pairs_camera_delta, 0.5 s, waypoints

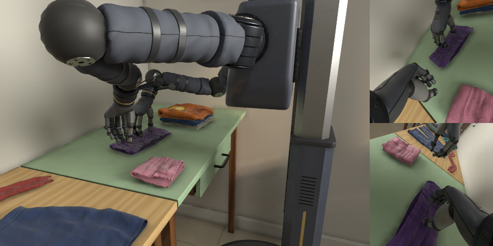R -159 32 1064, 4 95 31, -51 29 -81, 46, tips 15 16 124, 21 77 125, 4 77 125, -12 78 122, -27 79 109. L -180 47 839, 9 97 25, 58 15 -80, 10, tips 15 -34 125, 21 -60 126, 4 -59 125, -13 -59 122, -28 -62 109. Base. Camera 1201, -4 -95 -31

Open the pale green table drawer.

R: position x=+0 y=+24 z=+6 rotation rx=+0.0 ry=+0.0 rz=+0.1 grip=+1 thumb thumb_x=+0 thumb_y=+0 thumb_z=+0 index index_x=+0 index_y=+0 index_z=+0 middle middle_x=+0 middle_y=-1 middle_z=+0 ring ring_x=+0 ring_y=+0 ring_z=+0 little little_x=+0 little_y=+0 little_z=+0 | L: position x=+0 y=+0 z=+0 thumb thumb_x=+0 thumb_y=+0 thumb_z=+0 index index_x=+0 index_y=+0 index_z=+0 middle middle_x=+0 middle_y=-1 middle_z=+0 | base forward=+0 left=+0 turn_left=+0.0
